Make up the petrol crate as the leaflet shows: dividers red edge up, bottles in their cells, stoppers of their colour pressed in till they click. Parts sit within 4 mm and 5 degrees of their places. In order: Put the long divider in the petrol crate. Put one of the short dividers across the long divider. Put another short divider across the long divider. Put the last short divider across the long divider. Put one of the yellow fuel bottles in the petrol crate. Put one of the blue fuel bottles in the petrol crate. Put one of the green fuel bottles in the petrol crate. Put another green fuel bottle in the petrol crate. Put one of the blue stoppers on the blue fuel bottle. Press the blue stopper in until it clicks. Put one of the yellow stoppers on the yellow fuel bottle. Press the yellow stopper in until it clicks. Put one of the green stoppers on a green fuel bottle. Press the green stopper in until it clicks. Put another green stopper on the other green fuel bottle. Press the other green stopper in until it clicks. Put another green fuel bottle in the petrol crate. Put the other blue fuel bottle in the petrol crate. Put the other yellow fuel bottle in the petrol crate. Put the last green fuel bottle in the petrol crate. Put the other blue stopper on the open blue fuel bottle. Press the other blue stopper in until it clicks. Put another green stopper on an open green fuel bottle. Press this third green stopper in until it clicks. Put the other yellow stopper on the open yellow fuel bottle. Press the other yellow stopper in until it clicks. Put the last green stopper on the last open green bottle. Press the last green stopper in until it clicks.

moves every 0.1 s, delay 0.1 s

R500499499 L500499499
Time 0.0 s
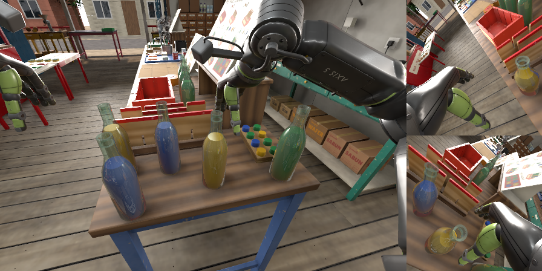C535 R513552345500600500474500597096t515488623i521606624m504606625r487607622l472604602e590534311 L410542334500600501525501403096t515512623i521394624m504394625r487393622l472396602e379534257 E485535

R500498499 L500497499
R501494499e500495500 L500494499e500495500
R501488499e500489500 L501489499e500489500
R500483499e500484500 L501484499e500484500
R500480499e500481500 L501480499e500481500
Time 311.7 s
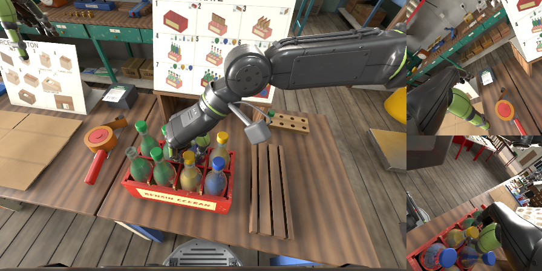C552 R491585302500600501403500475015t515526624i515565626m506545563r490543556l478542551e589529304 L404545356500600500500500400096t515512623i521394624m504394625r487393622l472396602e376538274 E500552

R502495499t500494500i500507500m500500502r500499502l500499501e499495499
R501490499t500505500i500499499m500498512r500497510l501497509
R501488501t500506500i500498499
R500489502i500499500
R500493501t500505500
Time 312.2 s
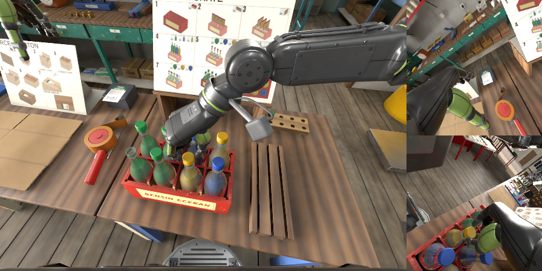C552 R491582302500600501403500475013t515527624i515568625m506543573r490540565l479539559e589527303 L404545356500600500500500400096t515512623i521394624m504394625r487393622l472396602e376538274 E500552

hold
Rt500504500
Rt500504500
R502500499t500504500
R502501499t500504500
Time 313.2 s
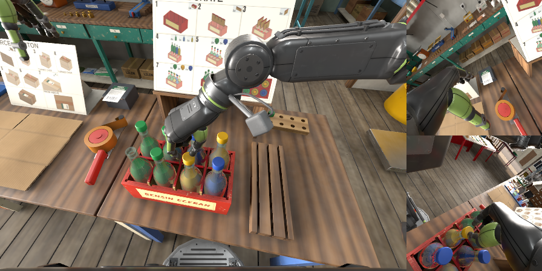C552 R490583303500600501403500475002t515539624i515569626m506543574r490540566l479539560e589527303 L404545356500600500500500400096t515512623i521394624m504394625r487393622l472396602e376538274 E500552

R501511498t500504500
R501513499t501504499i501493499m500500499
R501515499499500499500t502508497i501488497m500500497r500500497l500500498
Rt503510496i502485496l501500497
R501513498t502505498i501490498m500500497r500500497
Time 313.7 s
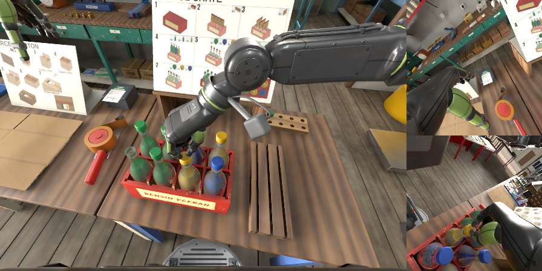C552 R490583304499600501403499475000t513544623i515566625m506543572r490540564l479539559e588528304 L404545357500600500500500400096t515512623i521394624m504394625r487393622l472396602e376538275 E500552

R501505498t502504499i501493499m500500497r500500497l501500497
R501497498m500500497e500497499
R501495498m500500497r500501498l500501498
R501496498t501504499i500496499m500501498
Rt501504499i500496499r500501498l500501499
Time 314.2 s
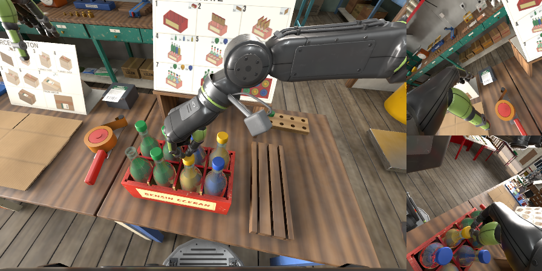C552 R490582303500600500403500475000t515547622i516560624m507543568r490541561l479540555e588526303 L404545357500600500500500400096t515512623i521394624m504394625r487393622l472396602e376538274 E500552

Rt500496502i500499501m500500507r500499506l500499505
Ri500499501r500499506
Ri500498501
Ri500496500 L501499499
Ri500495500
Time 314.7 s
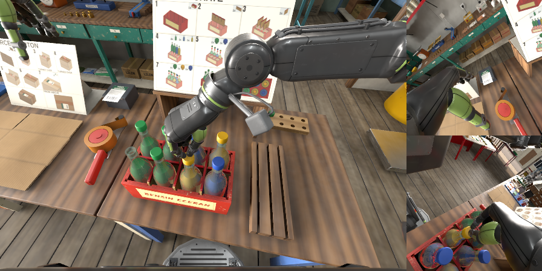C552 R490582303500600500403500475000t515544624i516559626m507543574r490540566l479539559e588527303 L404545356500600500500500400096t515512623i521394624m504394625r487393622l472396602e376538274 E500552

Ri501495500
Ri501494500
Rt501503499i501496499
Rt501508497i501493497m500500498r500500498l500501498
Rt501506498i501495498m500500497r500500497
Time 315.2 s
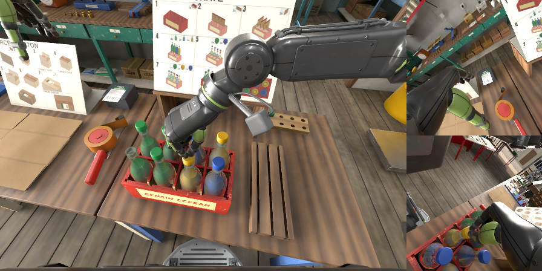C552 R490582303500600500403500475000t515542625i517554626m507543574r490540566l479539559e588527303 L404545356500600500500500400096t515512623i521394624m504394625r487393622l472396602e376538274 E500552

R501496499t500504499i500496499r500500498
R503486500t500495500i500503500m500500499l501500500
R510477504500503501500t500483501i499514500m500500502r500500502l500500501
R523477510499508502500t500477500i499520500
R535483516498512503500i499517500r500500502l500500501
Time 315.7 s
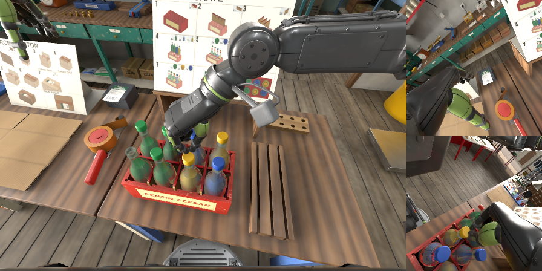C552 R493575304499600500402499478004t515533625i516562626m507544573r490540565l479540558e594525299 L404545356500600500500500400096t515512623i521394624m504394625r487393622l472396602e376538274 E500552

R541492520497515503500e537507476
R544498522496517504500e537510473
R545502522496518504500l500499501e535514472
R544505522496518503500e532515472
R545508522496518503500e528515472
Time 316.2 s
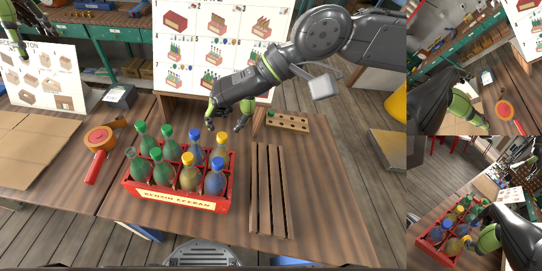C552 R515573316491599495401492509025t515519624i515575626m507544574r490540566l478539559e613532284 L404545356500600500500500400096t515512623i521394624m504394625r487393622l472396602e376538274 E500552

R545509522496517503500e524515473
R544509522496517504500e520514474
R544510523496518504500
R543510523497518503500
R542510524497518503500
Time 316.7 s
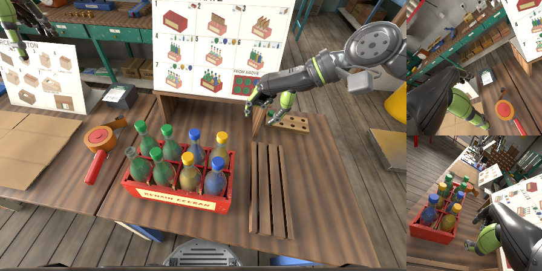C552 R539578329481598492410486542025t515519624i515575626m507544574r490540566l478539560e624540270 L404545356500600500500500400096t515512623i521394624m504394625r487393622l472396602e376538274 E500552

R541510526496518503500
R541511527496518503500
R539511528497518504500
R537510530497518504500e501502498
R535510532496518503500
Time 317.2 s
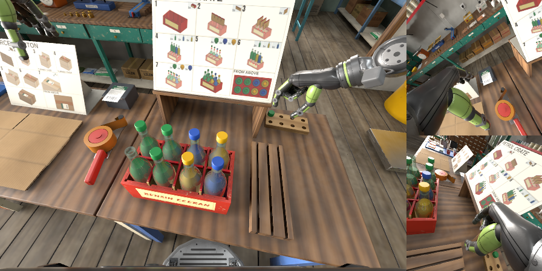C552 R560584344471596493431485571025t515519624i515575626m507544574r490540566l478539560e627544265 L404545356500600500500500400096t515512623i521394624m504394625r487393622l472396602e376538274 E500552

R533510534497518503500
R529511537497518503500
R524510540497518503500
R518509543497518503500
R513510544497518504500e483498530
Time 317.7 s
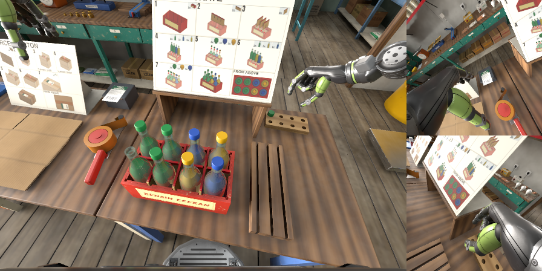C552 R576590366463593497460487591025t515519624i515575626m507544574r490540566l478539560e623545274 L404545356500600500500500400096t515512623i521394624m504394625r487393622l472396602e376538274 E500552

R509513544497518504500
R507518542497518503500
R505527537497518503500
R504534531497518503500
R503540522497519503500
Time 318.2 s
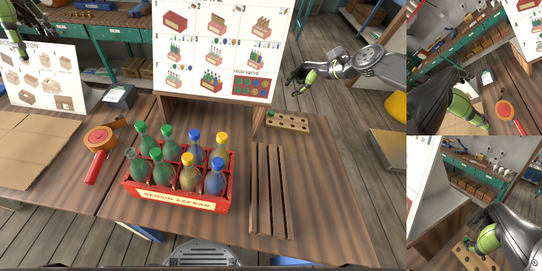C552 R581602388457590504493492599025t515519624i515575626m507544574r490540566l478539560e612549289 L404545356500600500500500400096t515512623i521394624m504394625r487393622l472396602e376538274 E500552

R502544514497518504500e485515515
R500547506497517504500e487514512
R499545500497515503500e489512509
R498537498499510501500
R499525499500505500500
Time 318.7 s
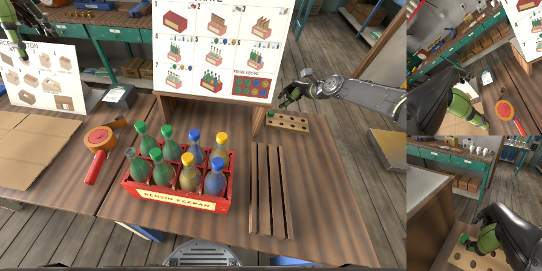C552 R582626394453588512524500597025t515519624i515575626m507544574r490540566l478539560e607556294 L404545356500600500500500400096t515512623i521394624m504394625r487393622l472396602e376538274 E500552

R499512499
hold
hold
hold
hold
hold
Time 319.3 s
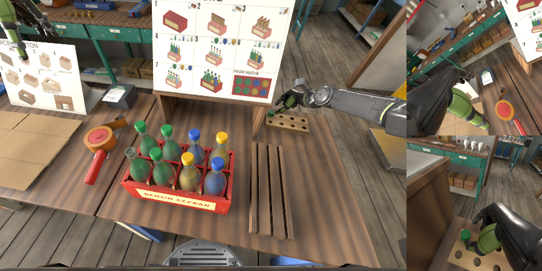C552 R581631394454588513526499597025t515519624i515575626m507544574r490540566l478539560e606558295 L404545356500600500500500400096t515512623i521394624m504394625r487393622l472396602e376538274 E500552

R499498499
hold
hold
R494507499499500500500t500503500i500497500
R488515500t500505499i500495499
R489519500t500505500i500495500
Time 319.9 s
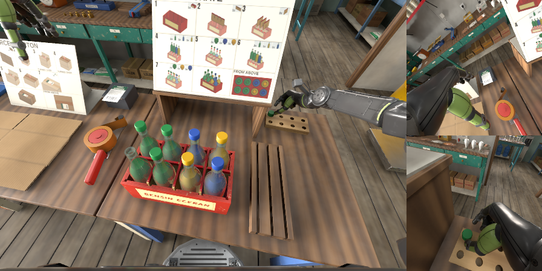C552 R579634395454588512526500597022t515521624i515572625m507544574r490540566l478539560e604560296 L404545356500600500500500400096t515512623i521394624m504394625r487393622l472396602e376538274 E500552

R495517499t500504500i500495500
R499510498t500503500i500496500
R500502498t500504500i500495500
Rt500504500i500499500
hold
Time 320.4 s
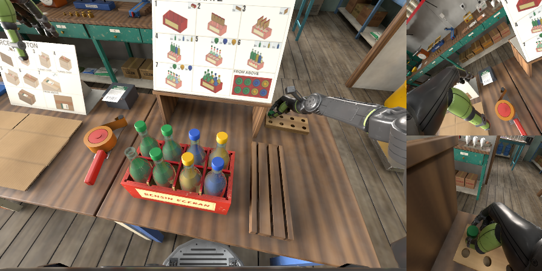C552 R577639395454588512526500597014t515527624i515568626m507544574r490540566l478539560e602564297 L404545356500600500500500400096t515512623i521394624m504394625r487393622l472396602e376538274 E500552

Rt500502500i500495499
Rt501505499i501490498m500500498r500501498l501501498
Rt500504499i500492498m500500497r500500497
Rt501506498i501492498m500500497r500500497l501500497
Rt500507498m500500497r500500497l500500497
Rm500500497r500500497
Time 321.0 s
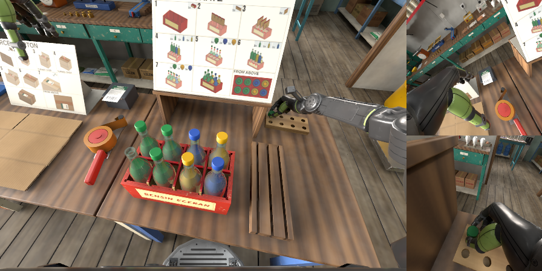C552 R577639395454588512526500597013t515527624i515565625m507544571r490540563l479539557e602564297 L404545356500600500500500400096t515512623i521394624m504394625r487393622l472396602e376538274 E500552

Rm500500497r500500497l500500498
Rt501508499m500500497r500500497l500501498
Ri501492498m500500497r500501498
Rt501508498r500501498l500501498
Rm500501498
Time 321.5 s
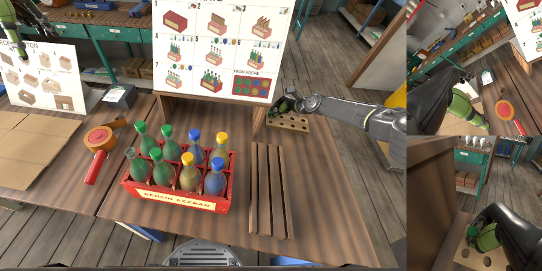C552 R577639395454588512526500597013t515527624i515565625m507544566r490541559l478540554e602563297 L404545356500600500500500400096t515512623i521394624m504394625r487393622l472396602e376538274 E500552

Rt501509498r500501498l500501498
Ri501491498m500501498
hold
Rr499501499
R500496499i501490498
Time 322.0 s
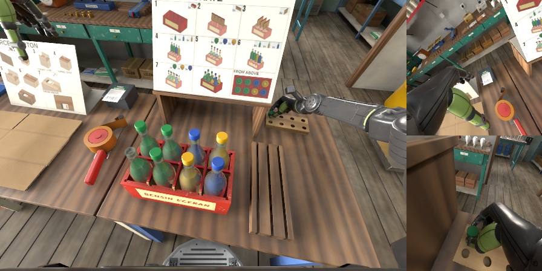C552 R577639395454588512526500597013t515527624i515566625m507545563r490542557l478541552e602563297 L404545356500600500500500400096t515512623i521394624m504394625r487393622l472396602e376538274 E500552

R500485499t500510498
R500472498500499500500r500501499
R499459496500497500500i502489497e509472495
R499450493500495500500t501510497e512470493
R498447489500493500500t502511497i502488497e514472488
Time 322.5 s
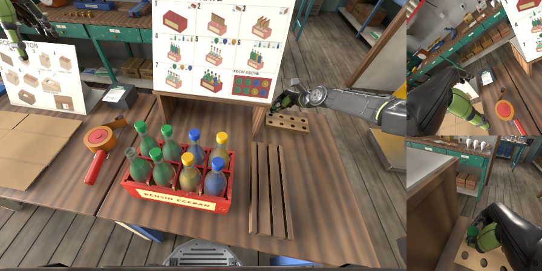C552 R577626394453588511524500597013t515527624i515565626m507545563r490543556l478541551e607552294 L404545356500600500500500400096t515512623i521394624m504394625r487393622l472396602e376538274 E500552

R498448483499491500500t501512497e515473484
R497450476500491501500t501513497i501487496
R495456469500491501500
R494461462500491500500i502487496
R494468456500491500500
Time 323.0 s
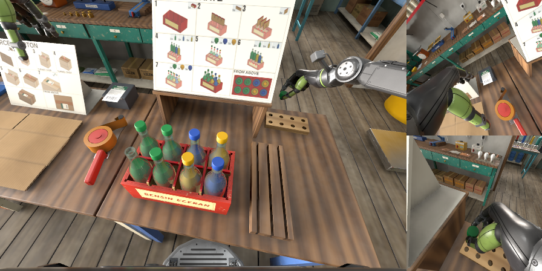C552 R576600382452588504508500600013t515527624i515565625m507545563r490543556l478541551e617539281 L404545356500600500500500400096t515512623i521394624m504394625r487393622l472396602e376538274 E500552

R493477451499491501500
R491483448499490501500
R487486449500490500500
R482487450500491500500
R474487454499491501500
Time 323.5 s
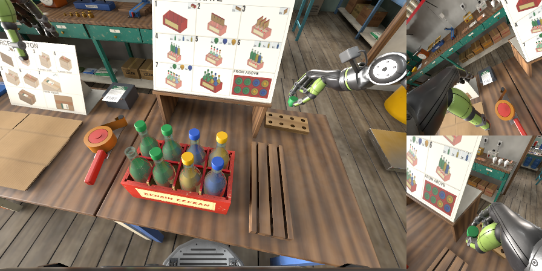C552 R570589355453588497492499600013t515527624i515565625m507545563r490543556l478541551e628540261 L404545356500600500500500400096t515512623i521394624m504394625r487393622l472396602e376538274 E500552

R468486458499490501500
R461486463499490500500
R457485468500491500500
R454485473500491500500e495487510
R452485477500491501500e491483518
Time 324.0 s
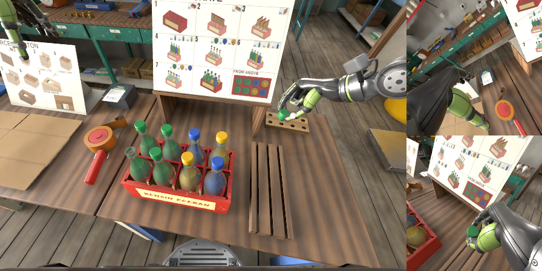C552 R551582335454588488475500597013t515527624i515565625m507545563r490543556l478541551e629538259 L404545357500600500500500400096t515512623i521394624m504394625r487393622l472396602e376538275 E500552

R450486480499491501500e487479524
R450487483499491500500
R449486486500491500500
R449486488500491501500
R448486489500491501500e471476533
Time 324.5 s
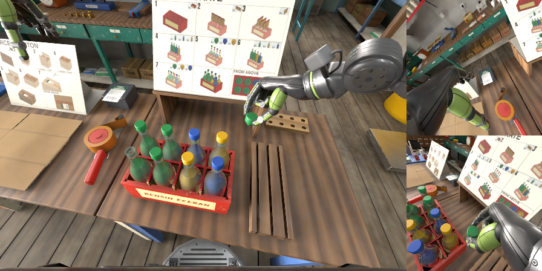C552 R523575325457588480459500591013t515527624i515565625m507545563r490543556l478541551e619526274 L404545357500600500500500400096t515512623i521394624m504394625r487393622l472396602e376538274 E500552

R449486491500491501500e466475532
R448487491500491501500t502514496
R448488491501491500500
R448489491501491500500
R448491492500492501500e456487526
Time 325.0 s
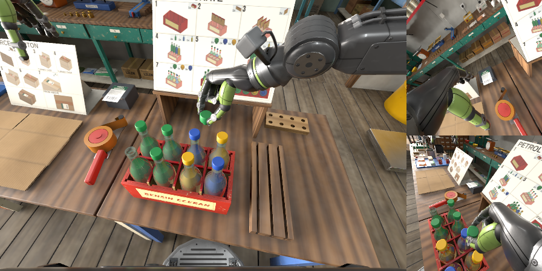C552 R495569320461588473444500583012t515528624i515565625m507545563r490543556l478541551e598515291 L404545356500600500500500400096t515512623i521394624m504394625r487393622l472396602e376538274 E500552

R448494492500492501500e454490524
R449496492500492501500e453495522
R451502492500492501500
R456508492501493501500
R470514494501496501500
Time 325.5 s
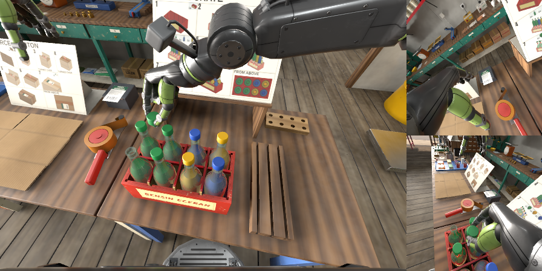C552 R466568316465588467431501573012t515528624i515565625m507545563r490543556l478541551e573513303 L404545356500600500500500400096t515512623i521394624m504394625r487393622l472396602e376538274 E500552

R485516496
R496510498500500501500
hold
hold
hold
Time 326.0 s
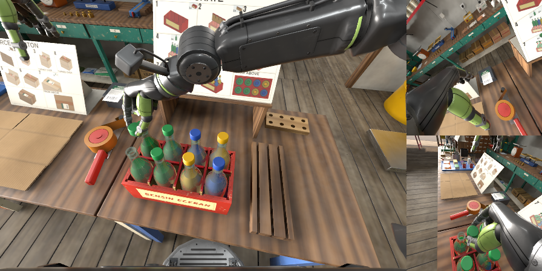C552 R460574315466587466430500571012t515528624i515565625m507545563r490543556l478541551e569515305 L404545356500600500500500400096t515512623i521394624m504394625r487393622l472396602e376538274 E500552

hold
hold
R502500499
R503500499
hold
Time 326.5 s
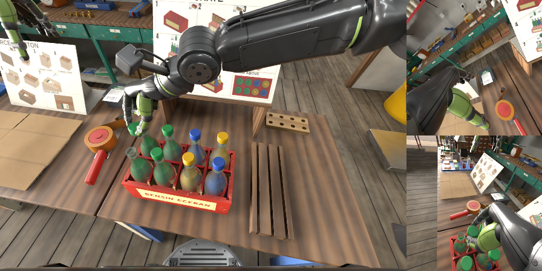C552 R460574315466588466430500571012t515528624i515565625m507545563r490543556l478541551e569515305 L404545356500600500500500400096t515512623i521394624m504394625r487393622l472396602e376538274 E500552

hold
R501499499
hold
R497501495
R491505489e485493499
R487510486e479491498
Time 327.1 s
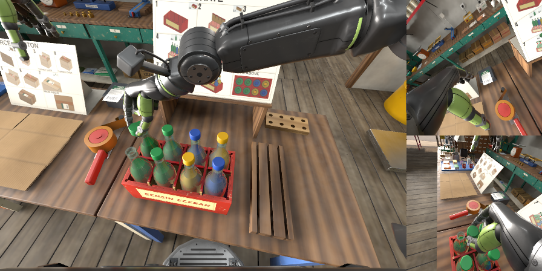C552 R459575314465588466430500571012t515528624i515565625m507545563r490543556l478541551e566513304 L404545356500600500500500400096t515512623i521394624m504394625r487393622l472396602e376538274 E500552

R487514486e478494499
R491515490e483498500
R498513495e489501501
R502511498500500500500e494502502
R502509499e495503502
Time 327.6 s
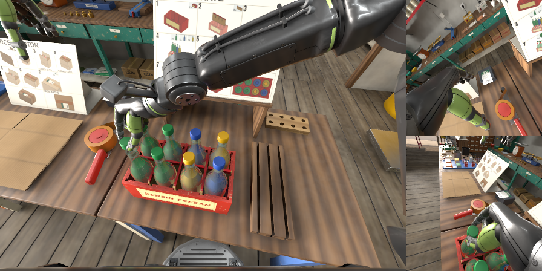C552 R454582310466588466430500571012t515528624i515565625m507545563r490543556l478541551e559511304 L404545356500600500500500400096t515512623i521394624m504394625r487393622l472396602e377538274 E500552

R501507499e495503502
hold
hold
hold
hold
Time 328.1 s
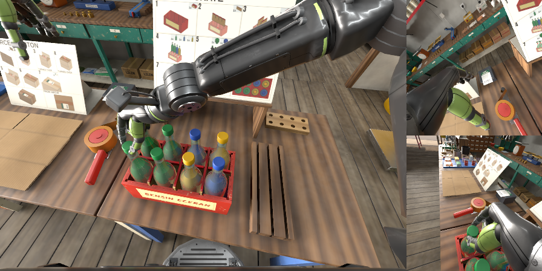C552 R454585310466588466430500571012t515528624i515565625m507545563r490543556l478541551e558512305 L404545356500600500500500400096t515512623i521394624m504394625r487393622l472396602e377538274 E500552

R502501498t501506499i501493499
R501503498t500499500i500499500
R501502499t500498500i500502500
R501499499501500500500t500496500i500504500
R501494498504500496500t500495500i500506500m500499503r500499502l500500502
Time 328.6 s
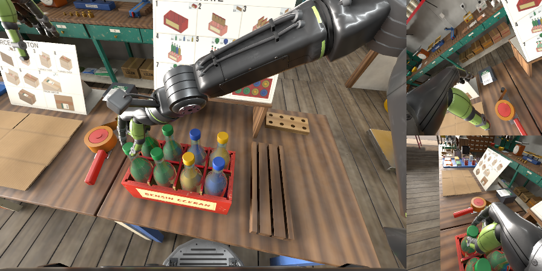C552 R454586310466588466430500571016t515526624i515567626m507545563r490543556l478541551e558512305 L404545356500600500500500400096t515512623i521394624m504394625r487393622l472396602e377538274 E500552

R500489497508500492500t500505500i500494499m499499511r500497510l501498508
R499487497510500490500t500505500i500493499
R498487497511500489500
R499492497512500489500t500504500i500496500
R499496497512500489500t500504500i500496500m500500501e479487488
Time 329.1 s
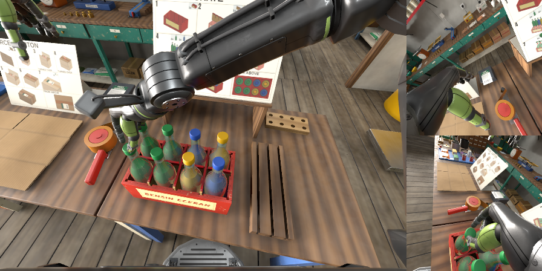C552 R454581310481596481430500571010t515528624i515564625m506544574r490540566l479539559e550501298 L404545356500600500500500400096t515512623i521394624m504394625r487393622l472396602e376538274 E500552

R500499498511500489500e481496494
R500499498510500490500t500504500i501496500e484500498
R500500498508500492500t500504500i501496500e487503500
R500500498505500495500t499504500i500496500
R500500498t500504500i500496500e496506504
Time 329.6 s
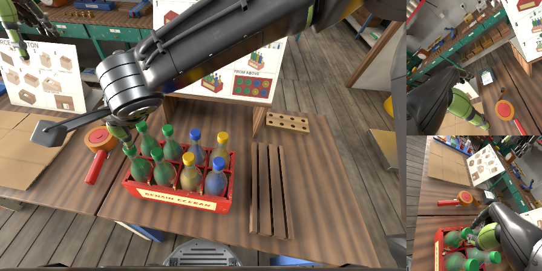C552 R454581310499600499430500571001t515535624i516558625m506544574r490540566l479539559e542500296 L404545356500600500500500400096t515512623i521394624m504394625r487393622l472396602e377538274 E500552

R501501498t500504500i500496500e500509508
R502504499t500504500i500496500e501510509
R502506499t500504500i501496500e499511508
R501507499t500504500e499512508
R501510499t500504499i500496499e498513508
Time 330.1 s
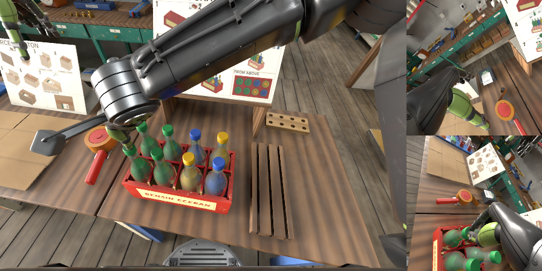C552 R454583310499600500430500571000t515539625i517553626m506544574r490540566l479539559e543505300 L404545356500600500500500400096t515512623i521394624m504394625r487393622l472396602e376538274 E500552

R501512499t500509497i501491497m500500498r500500498l500500499e497513508
R502514499t501514495i502486495m500500497r500500497l500500497e498514509
Rt502514495m500500497e498514508
R502512500m500500497r500500497l501501497e499513508
R501504501i502487495m500500497r500500497e501513508
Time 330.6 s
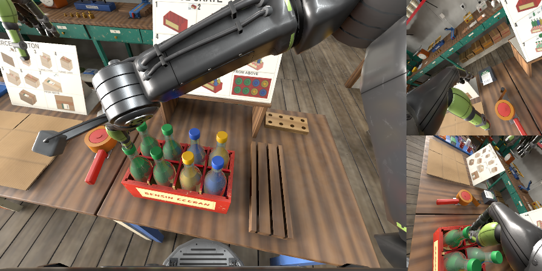C552 R453583310499600500429499571000t514542624i517551625m506544571r490540563l479540557e544510304 L404545357500600500500500400096t515512623i521394624m504394625r487393622l472396602e376538275 E500552

R501496501m500500497l501501498e503511507
R502494500m500500497r500500497l500500498e503507504
Rm500500497l500500498
Rm500500497r500501497l500500498
Rm500500497l500501498
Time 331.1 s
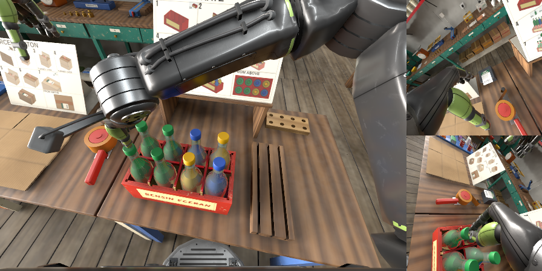C552 R454582310500600499429500571000t514541624i517550625m506544566r490540559l479540553e546512304 L404545356500600500500500400096t515512623i521394624m504394625r487393622l472396602e377538274 E500552

Rm500500497
Rm500501498r500501499l500501499
R501494500t502510497i502491497m500501500r500501500e501502501
R504484499t501493500i500509501m500500504r500500503l500499501e506504503
R513474497t500474500i498531502m500498508r499501505l501498506e515501502
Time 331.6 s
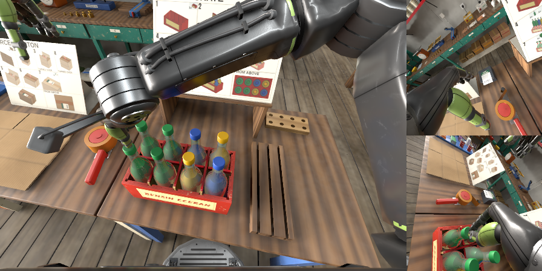C552 R454580310500600500429500571000t514541624i517551625m506545564r490541557l478542551e548513305 L404545356500600500500500400096t515512623i521394624m504394625r487393622l472396602e377538274 E500552

R524469495t500468500i498535500m500500507r500499507l501498507
R533467495i499527499m500500506r500500504
R537469494i499512497m500500502r500500502l500499502
R539471493t501497500m500500503r500500502l500500502
R541472493i500501499l500500501
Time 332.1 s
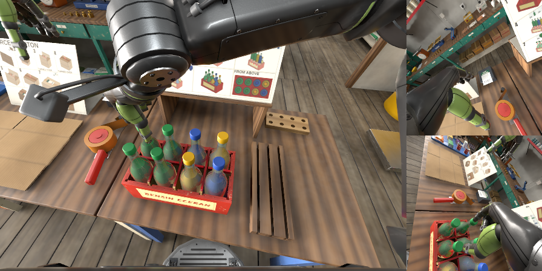C552 R469564308499600500429499571040t514509624i515585626m506543573r490541564l479539559e566508302 L404545356500600500500500400096t515512623i521394624m504394625r487393622l472396602e376538274 E500552

R540474494e539493485
R539475494t500501500i500499500r500499501
R533478494
R525483495
R516490497
